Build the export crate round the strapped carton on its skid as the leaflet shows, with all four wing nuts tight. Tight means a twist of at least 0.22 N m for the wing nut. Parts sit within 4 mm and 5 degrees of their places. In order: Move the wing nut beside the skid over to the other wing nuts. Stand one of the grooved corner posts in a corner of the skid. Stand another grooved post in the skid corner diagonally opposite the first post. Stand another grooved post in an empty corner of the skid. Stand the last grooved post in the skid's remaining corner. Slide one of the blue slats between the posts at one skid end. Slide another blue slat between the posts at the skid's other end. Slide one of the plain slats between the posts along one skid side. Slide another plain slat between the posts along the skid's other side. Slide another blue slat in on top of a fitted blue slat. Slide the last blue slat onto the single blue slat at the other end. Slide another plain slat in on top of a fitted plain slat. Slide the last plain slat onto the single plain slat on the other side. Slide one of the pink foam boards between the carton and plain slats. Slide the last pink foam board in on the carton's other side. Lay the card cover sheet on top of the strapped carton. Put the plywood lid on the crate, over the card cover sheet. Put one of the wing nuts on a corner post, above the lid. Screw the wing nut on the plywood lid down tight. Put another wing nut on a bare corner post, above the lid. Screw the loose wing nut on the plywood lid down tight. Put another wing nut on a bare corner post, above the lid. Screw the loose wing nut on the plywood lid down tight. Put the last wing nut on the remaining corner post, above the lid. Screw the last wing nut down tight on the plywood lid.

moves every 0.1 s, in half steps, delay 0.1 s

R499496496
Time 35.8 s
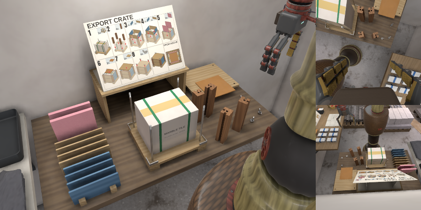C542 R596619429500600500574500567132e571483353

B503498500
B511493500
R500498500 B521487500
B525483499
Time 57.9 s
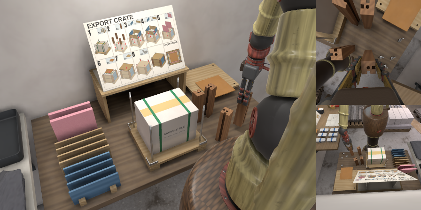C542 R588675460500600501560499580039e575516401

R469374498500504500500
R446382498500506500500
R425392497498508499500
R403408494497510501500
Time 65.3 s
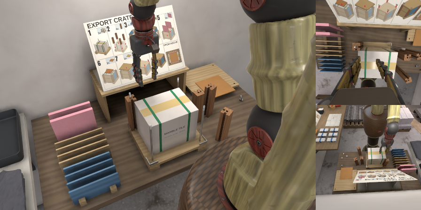C542 R492648451499600501585500553052e526502385

R638520480501482498500
R636522480501482498500
R636522480501484498500
R636520481499484497500
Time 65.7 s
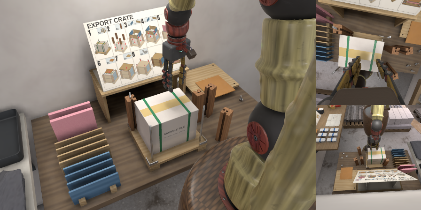C542 R516652448499600501578501562052e536500385

R637520482501482496500
R636522481501482496500
R627530481501484498500
R616538483501486498500
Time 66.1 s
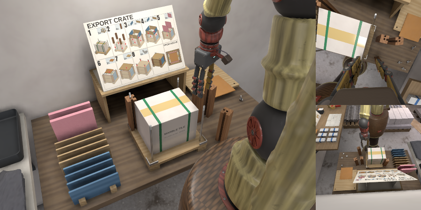C542 R543657445499600501570500571052e549500386

R596548485499488496500
R574554488501490496500
R548554491
R530550493501496498500
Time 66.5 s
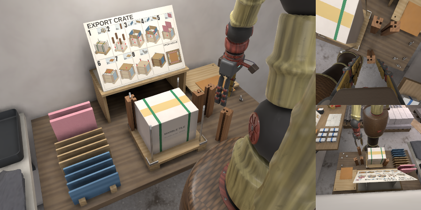C542 R563666443499600500564501577052e560506391

R514538496
R503524497
R499510497
R499502497
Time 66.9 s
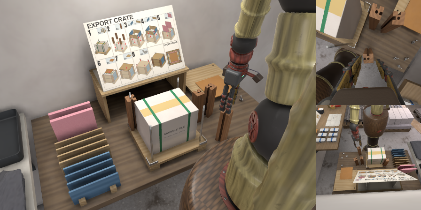C542 R567675442499600500562500578052e563512396

hold
hold
R501504498
R501514498
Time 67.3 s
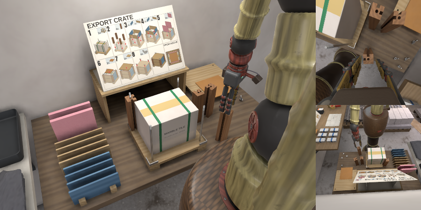C542 R567676442500600500562500578052e563512396

R499532496500502500500
R499546497501502498500
R499554496
R501552498501500498460
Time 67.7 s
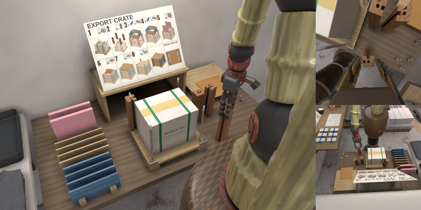C542 R567685442500600500563500578052e563519401

R501538498500500500460
R501524496500500500460
R501508496
R499500496
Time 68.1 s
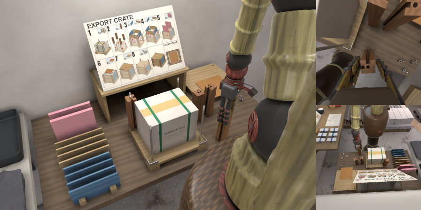C542 R567691442501600500563500578051e564524404

R499496497502500501460
R499496497502500501460
R501496498500500500490
R501496498500500500490
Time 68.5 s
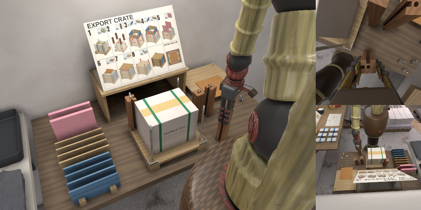C542 R567691442500600500563500578039e564524404

R501496498500500500490
hold
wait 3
R499488497
R499476497
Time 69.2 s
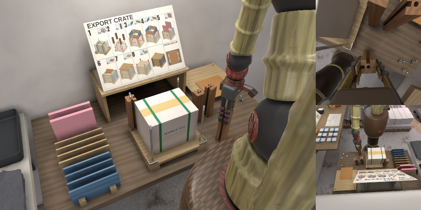C542 R567691442500600500563500578039e564524404

R501454498
R501434498
R499408497
R499390497
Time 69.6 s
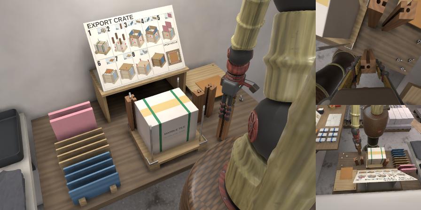C542 R567682442500600500563499578039e563515398

R495374496500502500500
R492368493500506500500
R484364492500512500500
R474366489499518502500
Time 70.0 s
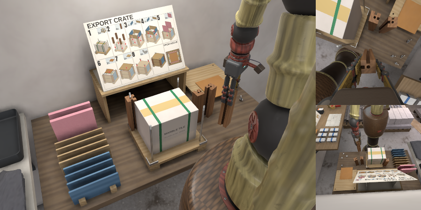C542 R566661442501600501564499577039e561502387

R463370485499524502500
R452378481497528501500
R440394477497532501500
R431414474499534502500
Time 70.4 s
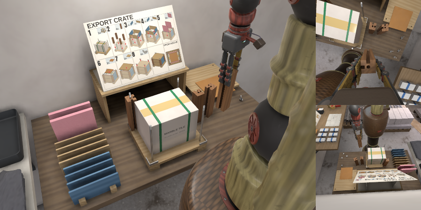C542 R558633439500600501577499564039e555485365

R431444472499530502500
R437468474499526502500
R447492477497520501500
R457506483499514502500
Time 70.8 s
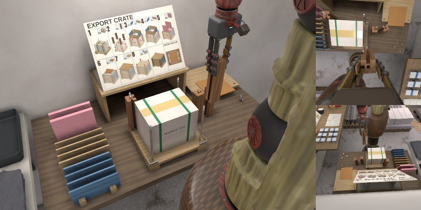C542 R545623434500600501588499547039e551482358

R474514489499508502500
R490514492
R498508495
Re495492513
